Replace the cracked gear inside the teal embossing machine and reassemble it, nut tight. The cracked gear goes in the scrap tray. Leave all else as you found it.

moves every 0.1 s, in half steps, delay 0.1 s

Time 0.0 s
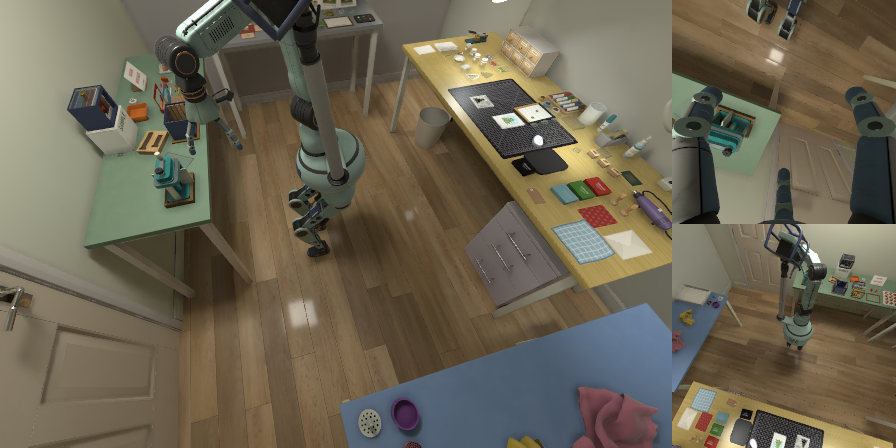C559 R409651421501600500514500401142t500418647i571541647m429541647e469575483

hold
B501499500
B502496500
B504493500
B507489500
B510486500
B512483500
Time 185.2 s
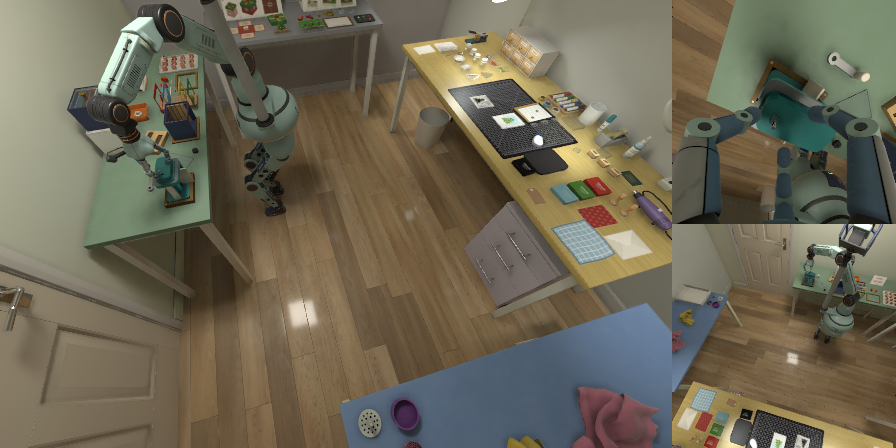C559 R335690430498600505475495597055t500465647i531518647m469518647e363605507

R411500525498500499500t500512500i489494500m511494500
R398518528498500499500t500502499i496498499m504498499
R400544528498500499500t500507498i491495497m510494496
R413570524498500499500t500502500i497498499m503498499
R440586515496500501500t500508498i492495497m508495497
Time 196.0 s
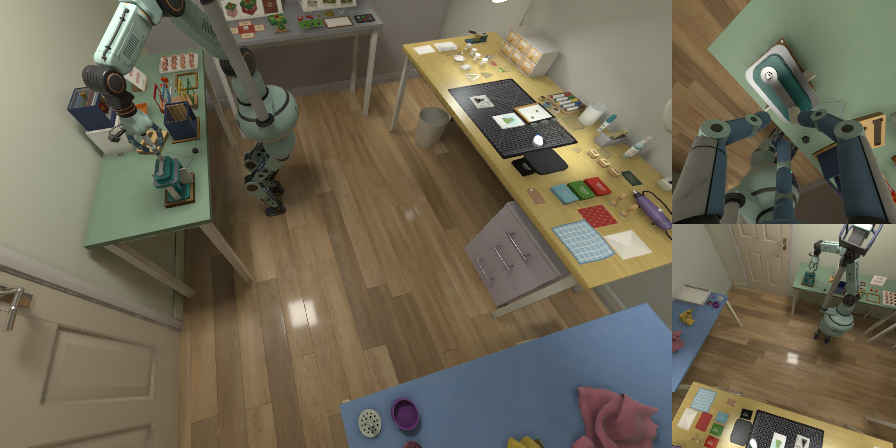C559 R340678447500600500425500566038t500473647i523513647m477513647e367590526

R497542611502388501500
R499554608502386501500
R500562604502384499500
R498568598502388499500
R498578592502388501500
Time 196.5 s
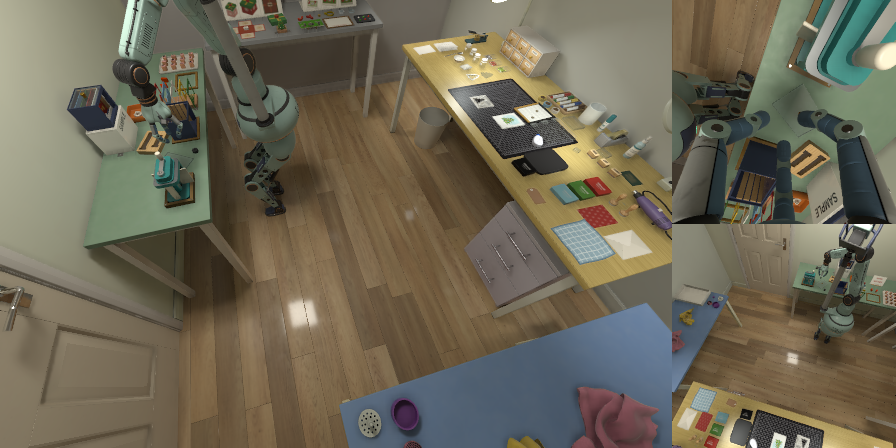C559 R339693476500600499406500466038t500473647i523513647m477513647e369582543

R499584585502388501500
R499588573502398501500
R499586556502414501500
R499578535502438501500
R498564517500464500500
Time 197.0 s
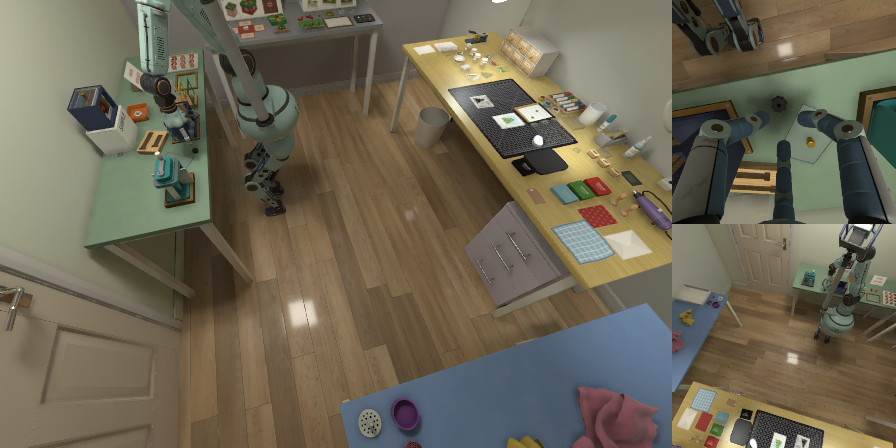C559 R339716494500600500464500407038t500473647i523513647m477513647e364584542

R500544506500484500500
R501526502
R500512500
R499504498500500500500
hold
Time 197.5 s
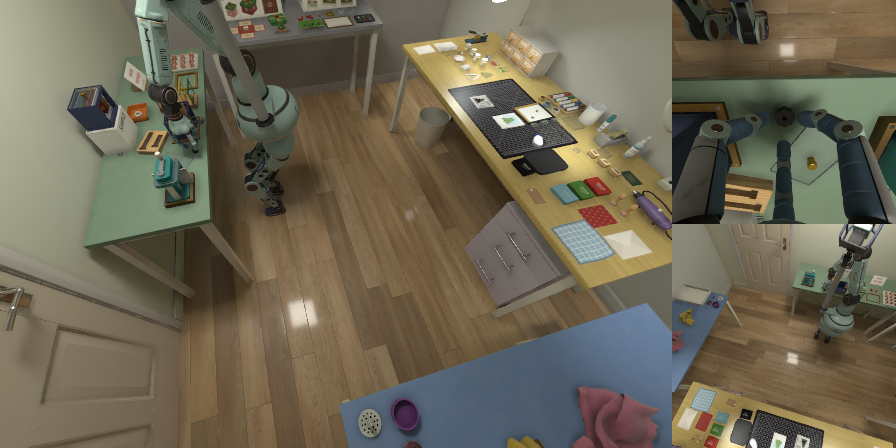C559 R339723495500600500472500404038t500473647i523513647m477513647e361587538

R500500500
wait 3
R500510500
R500520500
R500530500
R500532500
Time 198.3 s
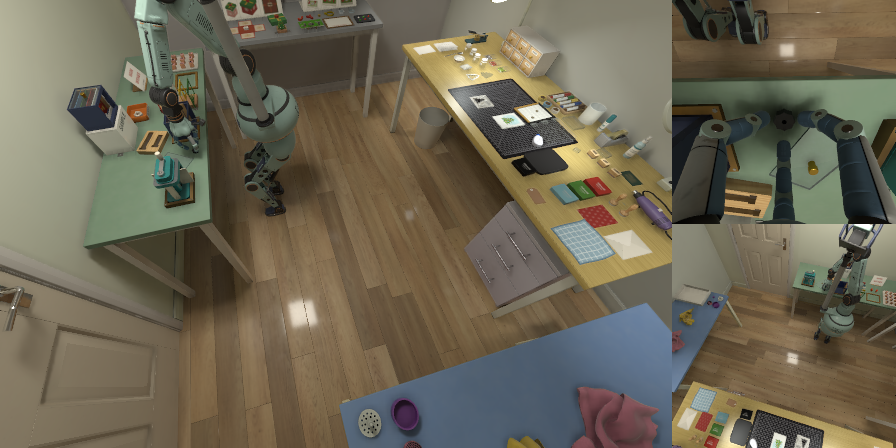C559 R339727495500600500471500404038t500473647i523513647m477513647e359589535

R500526500
R500516500
hold
R500502500
hold
hold
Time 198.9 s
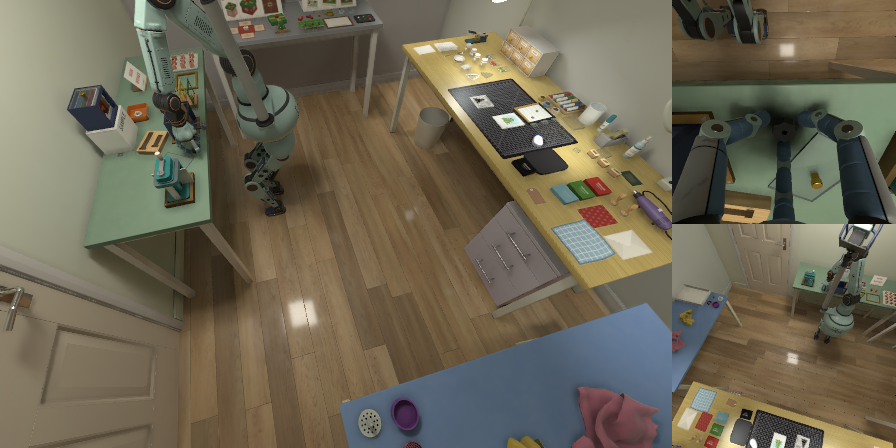C559 R339731495500600500471500404038t500473647i523513647m477513647e357591532

Rt500506500i495497500m505498500
hold
Rt500506500i495497500m505498500
Rt500505500i496498500m504497500
Rt500505498i495497498m504497498
R499502498t500507497i491495496m508495496
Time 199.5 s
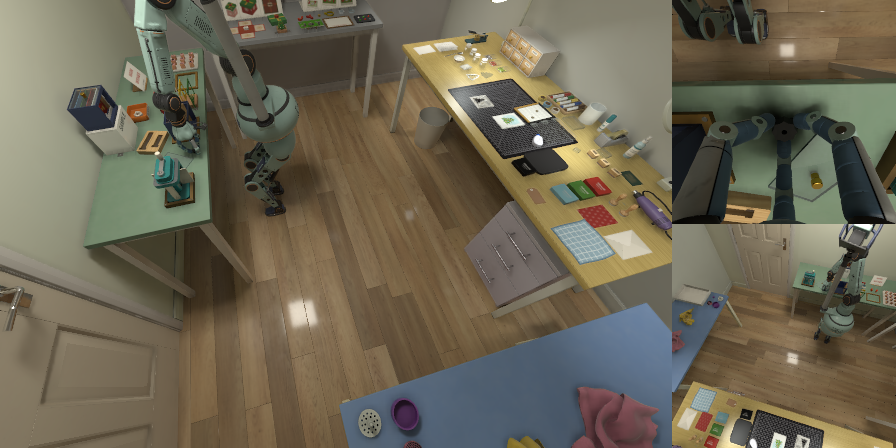C559 R339731495500600500471500404025t500480647i518510647m482510647e357591532

Rt500508496i488493494m511494494
hold
R500498500
R500494500m509495496
R500488500
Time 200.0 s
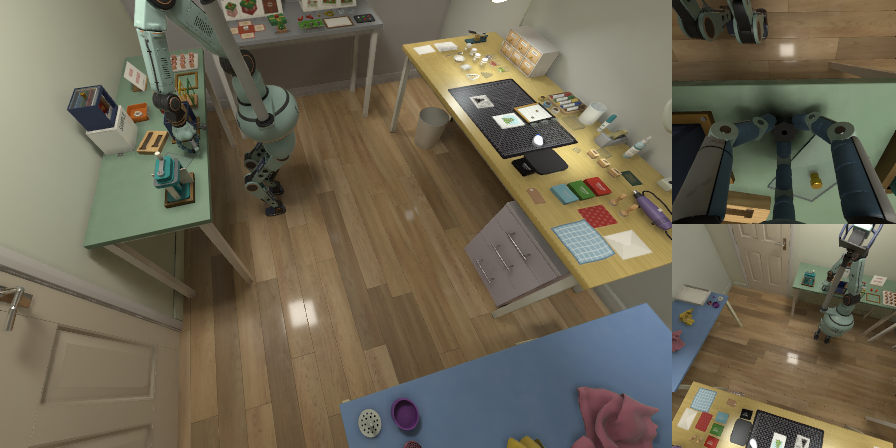C559 R339730495500600500471500404022t500481646i517509646m483510646e357591533

R500482500
R500480500
R500482500
R500490500
R500496500
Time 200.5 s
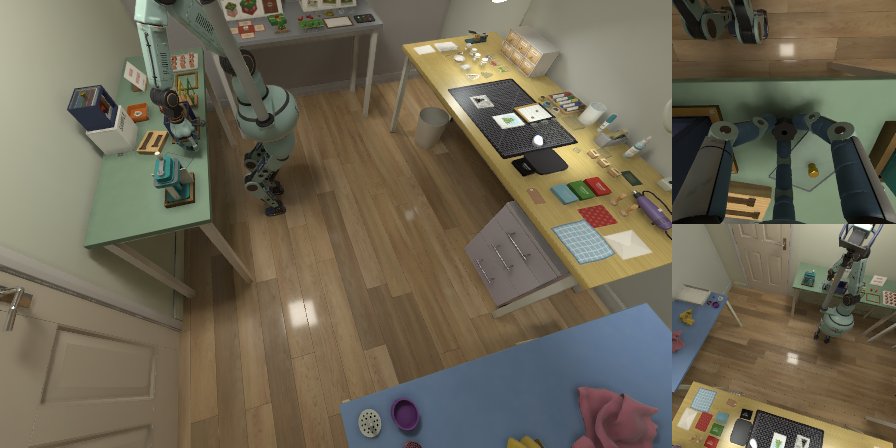C559 R339726495500600500471500404022t500481646i517509646m483510646e359589536

hold
hold
hold
R500490500500498500500
R500476500500496500500
R501454496500484500500
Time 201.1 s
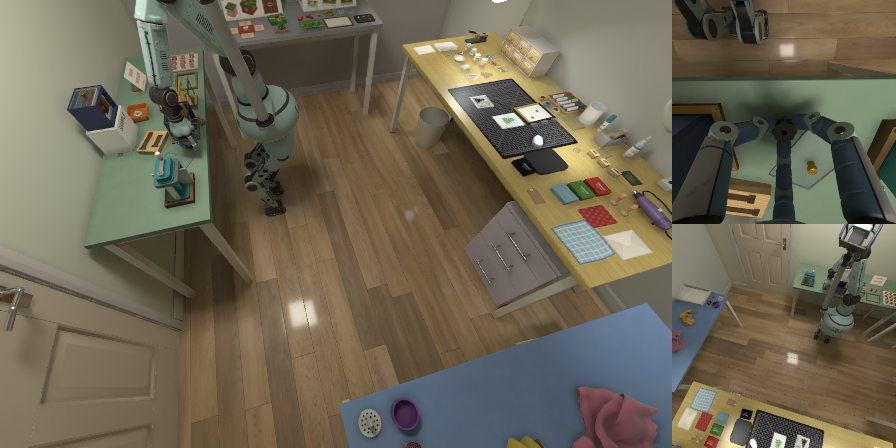C559 R339724495500600500473500404022t500481646i517509646m483510646e361587537

R501436489500472500500
R502424477500456500500
R501418466502440499500
R501418458502426501500
R501422452500418500500
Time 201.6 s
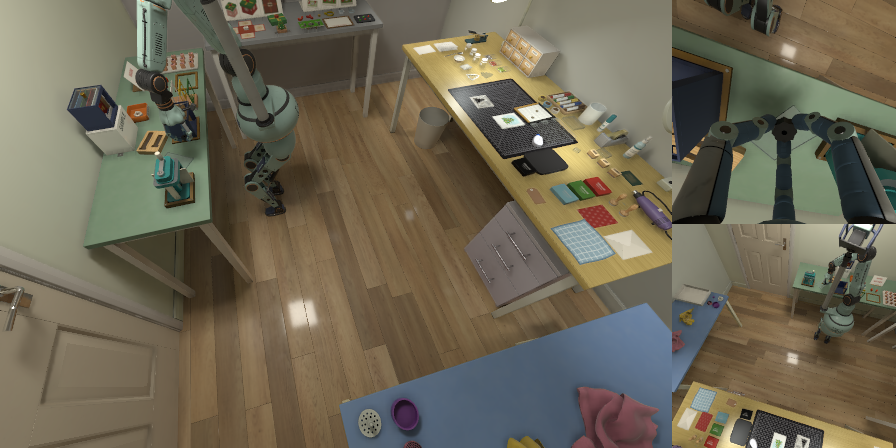C559 R339703487500600500521500402022t500481646i517509646m483510646e368582546

R502426446500412500500
R500430440502410499500
R500436434502412499500
R501438429500410500500
R501442427498408501500
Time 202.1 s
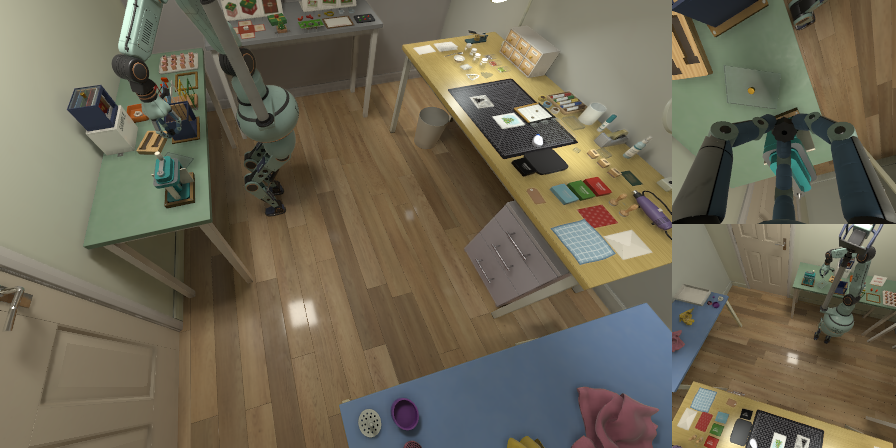C559 R339684470500600500587500450022t500481646i517509646m483510646e370582543

R501446423500408500500
R502454418501410502500
R502460416500410500500
R501466413500410500500
R501478413498412501500
